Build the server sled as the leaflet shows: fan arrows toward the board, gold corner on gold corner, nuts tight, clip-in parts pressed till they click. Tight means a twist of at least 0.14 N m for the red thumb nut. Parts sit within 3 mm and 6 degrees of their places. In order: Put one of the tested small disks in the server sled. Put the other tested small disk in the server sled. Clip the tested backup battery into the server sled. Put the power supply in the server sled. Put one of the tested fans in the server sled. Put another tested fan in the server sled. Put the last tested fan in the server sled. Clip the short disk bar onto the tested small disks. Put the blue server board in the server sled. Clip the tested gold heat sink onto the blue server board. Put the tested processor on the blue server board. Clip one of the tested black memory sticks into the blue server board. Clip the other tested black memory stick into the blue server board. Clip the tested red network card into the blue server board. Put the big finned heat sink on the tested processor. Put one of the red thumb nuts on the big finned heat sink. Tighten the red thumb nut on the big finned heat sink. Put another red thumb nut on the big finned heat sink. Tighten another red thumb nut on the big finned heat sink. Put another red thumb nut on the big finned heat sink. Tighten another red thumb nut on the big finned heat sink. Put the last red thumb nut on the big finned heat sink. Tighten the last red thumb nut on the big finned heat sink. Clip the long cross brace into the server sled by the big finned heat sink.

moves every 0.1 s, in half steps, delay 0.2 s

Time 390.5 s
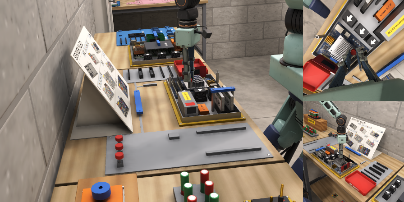C523 R528601558500600500462500407021e578474516

R502500499500384500500
R502500499500384500500
R500500500500384500500
R500500500500384500500
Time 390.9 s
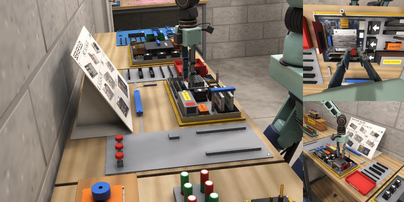C523 R527601558499600500547500412029e581470524

R500500500500386500500
R500500500500384500500
R500500500500384500500
R500500500500384500500
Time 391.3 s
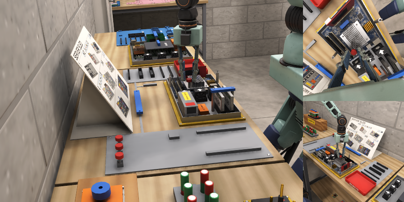C523 R527601558500600500598500480029e583469531

R500500500500384500500
R500500500500384500500
R500500500500384500500
R500500500500384500500
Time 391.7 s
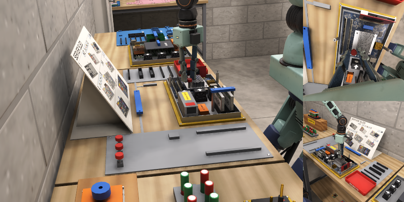C523 R527601558499600500585501553029e585468536

R500500500500384500500
R500500500500384500500
R500500500500384500500
R500500500500384500500
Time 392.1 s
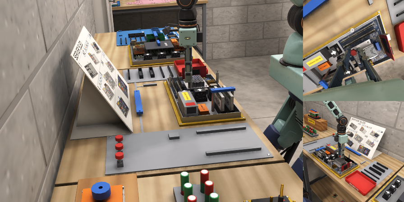C523 R527601558499600500502500600029e586468541

R500500500500384500500
R500500500500384500500
R502500499500384500500
R502500499500384500500
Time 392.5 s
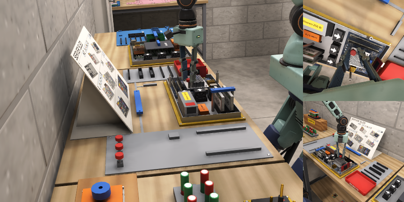C523 R527601558500600500432500574029e587468545

R500500500500384500500
R498500501501390502500
R500500500501434502500
R502500499500476500500
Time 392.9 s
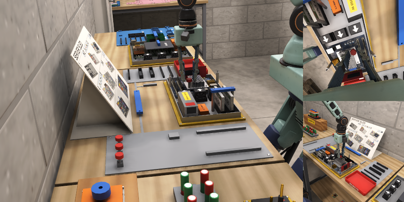C523 R528601558500600499401500484029e588468550

hold
hold
R500500500500550500484
R500500500500598500500
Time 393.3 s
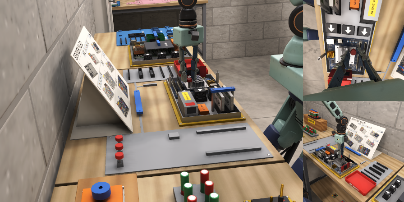C523 R528601558500600500411499455029e589468551

R500500500500614500500
R497500499500616500500
R497500499500616500500
R497500499498618501500
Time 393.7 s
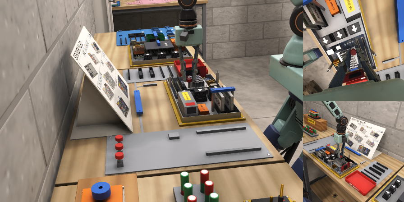C523 R528601558500600500401500511021e588468548

R497498499498618501490
R497498499500616500500
R497498499500616500500
R496498502500616500500
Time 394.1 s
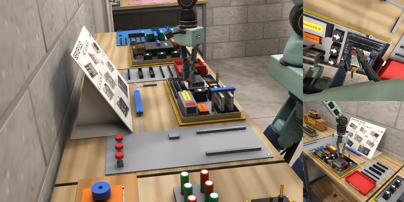C523 R528601558499600500445500584020e587467544

R496498502498616501500
R496498502498616501500
R496498502500618500500
R498498501500616500500
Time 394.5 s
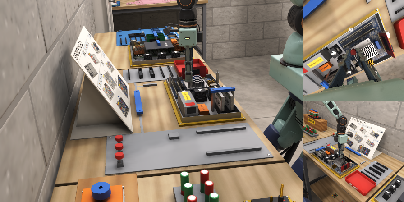C523 R528601558500600500529500596020e586468539

R498498501500618500500e492502473
R498498501500616500500
R498498501500614500500
R498498501500616500500
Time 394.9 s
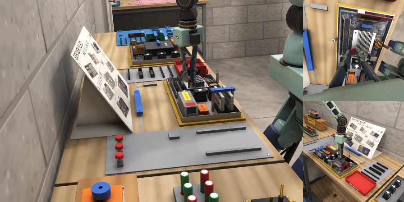C523 R528601558500600500592500539020e584468534

R498498501500618500500
R498498501500610500500
R498498501500584500500
R500500500500474500500
